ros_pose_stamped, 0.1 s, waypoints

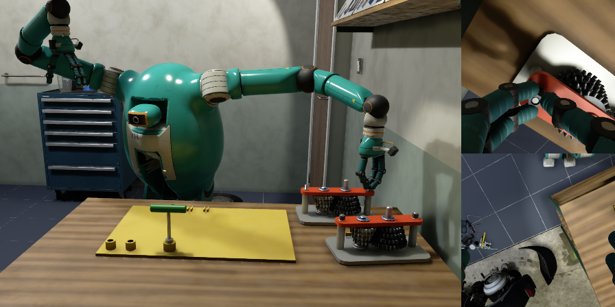R 315 -198 402, 0 0 -100, 0 100 0, 126, tips 0 -75 146, 12 74 147, -12 74 147. L 83 786 114, 1 0 -100, 84 -55 1, 1, tips 0 11 146, 12 -7 146, -12 -7 146. Base. Camera 1347 933 507, -87 -42 -24, -44 90 1
right_pose: {position: {x: 0.3148, y: -0.1977, z: 0.4018}, orientation: {x: 0.000, y: 1.000, z: 0.001, w: 0.001}}
right_gripper: {position: 0.1261}
right_thumb: {thumb_x: 0.0000, thumb_y: -0.0749, thumb_z: 0.1456}
right_index: {index_x: 0.0115, index_y: 0.0736, index_z: 0.1467}
right_middle: {middle_x: -0.0115, middle_y: 0.0736, middle_z: 0.1467}
left_pose: {position: {x: 0.0835, y: 0.7864, z: 0.1144}, orientation: {x: 0.880, y: 0.475, z: 0.002, w: 0.002}}
left_gripper: {position: 0.0007}
left_thumb: {thumb_x: 0.0000, thumb_y: 0.0105, thumb_z: 0.1458}
left_index: {index_x: 0.0115, index_y: -0.0074, index_z: 0.1462}
left_middle: {middle_x: -0.0115, middle_y: -0.0071, middle_z: 0.1457}
base: {forward: 0.0000, left: 0.0000, turn_left: 0.000}

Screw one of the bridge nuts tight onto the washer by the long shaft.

right_pose: {position: {x: 0.3144, y: -0.1985, z: 0.4018}, orientation: {x: 0.000, y: 1.000, z: 0.000, w: 0.002}}
left_pose: {position: {x: 0.0808, y: 0.7855, z: 0.1142}, orientation: {x: 0.990, y: 0.142, z: 0.002, w: 0.003}}
left_gripper: {position: 0.0000}
left_thumb: {thumb_x: 0.0000, thumb_y: 0.0019, thumb_z: 0.1420}
left_index: {index_x: 0.0115, index_y: -0.0017, index_z: 0.1439}
left_middle: {middle_x: -0.0115, middle_y: -0.0017, middle_z: 0.1441}
base: {forward: -0.0004, left: 0.0002, turn_left: 0.001}
